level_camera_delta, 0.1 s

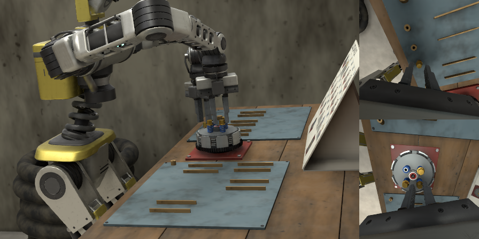R 77 374 1618, 2 100 1, 100 -2 1, 21. L 37 430 1886, 0 100 0, 69 0 -73, 28. Base. Camera 471, -2 22 98, 99 10 0

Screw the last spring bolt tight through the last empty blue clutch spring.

R500500500500500500500 L500507500500500500500
